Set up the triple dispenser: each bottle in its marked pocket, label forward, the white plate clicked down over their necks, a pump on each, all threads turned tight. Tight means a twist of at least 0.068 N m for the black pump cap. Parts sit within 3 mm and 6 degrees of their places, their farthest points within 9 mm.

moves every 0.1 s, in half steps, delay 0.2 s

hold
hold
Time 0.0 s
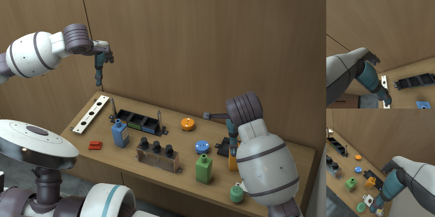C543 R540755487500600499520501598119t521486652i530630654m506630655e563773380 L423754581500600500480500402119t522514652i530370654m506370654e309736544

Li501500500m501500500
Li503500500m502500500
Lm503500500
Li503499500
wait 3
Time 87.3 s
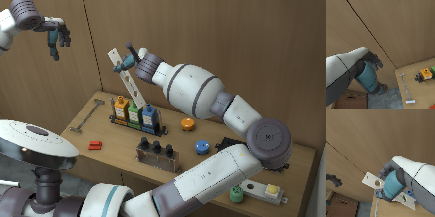C543 R445740567425556535551515585037t522528653i533585654m509586654e555719445 L384731587500600500480500402064t521484653i534400655m509400655e279721524

R486526513494498463500e462456540
R486526513494498463500
R484526514494498463500
R484526514494498463500
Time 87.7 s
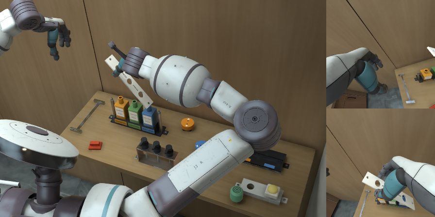C543 R443747570442576531553506585037t522528653i533585654m509586654e548711453 L384731587500600500480500402064t521484653i534400655m509400655e279721524

R484528514494498463500
R484528514496500464500
R484528514496500464500e445462544
R484528512495498462500t503523495e444468546
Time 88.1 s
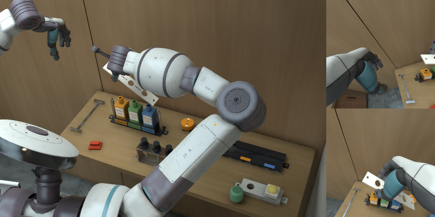C543 R441753573464590526552496586037t522528653i533585654m509586654e538701462 L384731587500600500480500402064t521484653i534400655m509400655e279721524

R484530512495498462500e447482552
R484530512496498464500e454500557
R488532512497498470500e469524561
R489536510499498474500e490562569
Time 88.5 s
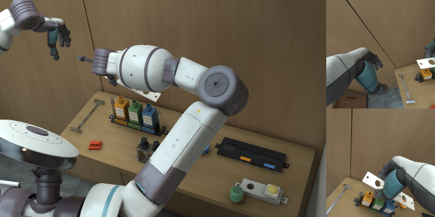C543 R439760576490597523548484586037t522528653i533585654m509585654e527694472 L384731587500600500480500402064t521484653i534400655m509400655e279721524

R493540508499500478500e503590572
R496554506498500486500e508598563
R497558504498500492500e509586547
R498554501e507558528
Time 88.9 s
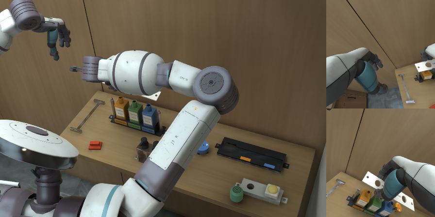C543 R437768577507597521544478587037t523527653i533585654m509585654e523706486 L384731587500600500480500402064t521484653i534400655m509400655e279721524

R499546498e504532514
R499544498e502522510
R499540498e502524510
R500528500
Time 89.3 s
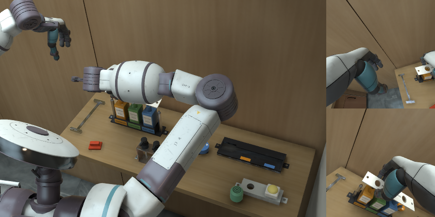C543 R437779578510597521543477587037t523527653i533585654m509585654e525719493 L384731587500600500480500402064t521484653i534400655m509400655e279721524

R500518500
R500506500
hold
Rt501524494i499488497m499489497
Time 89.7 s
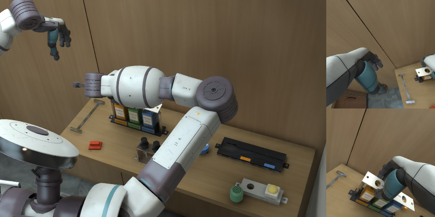C543 R437785578509597521543477587037t523527653i533585654m509585654e525723495 L384731588500600500480500402064t521484653i534400655m509400655e279721524

hold
hold
R499500503499498498500e501518506
R495502504497498495500e503556521
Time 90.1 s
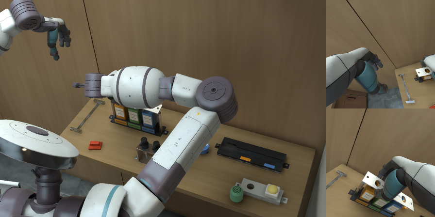C543 R437785577509597521543477587037t522528653i534585654m509585655e525723495 L384731587500600500480500402064t521484653i534400655m509400655e279721524

R498506505497498493500e503574525
R502512504e501554517 Le499496498
R502512504e500528509
R502506504500500500500e501508502
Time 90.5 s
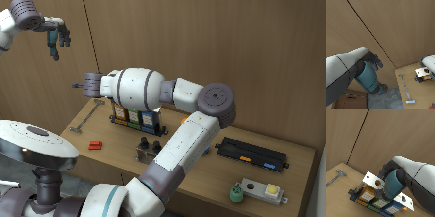C543 R437786578512597519541477588037t522528653i534585654m509586655e525732498 L384731587500600500480500402064t521484653i534400655m509400655e279721524

R502508504
R504506509496500502500
R503502512493500503500
R503506507486500507500
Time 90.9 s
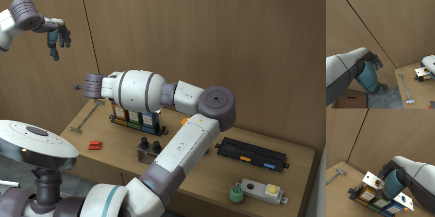C543 R437788579512597519541478588037t522528653i534585654m509586655e526736499 L384731587500600500480500402064t521484653i534400655m509400655e279721524

R502508504480500509500
R502510504476500511500
R502512504476500511500
R502510504486500507500
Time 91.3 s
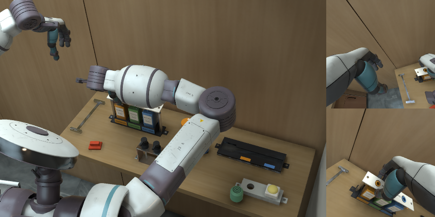C543 R438789580507600507542491590037t522528653i534585654m509585655e526737499 L384731587500600500480500402064t521484653i534400655m509400655e279720524

R501508502493500503500e503510501
R499508498e503510501
R500510500e502510504
R500512500
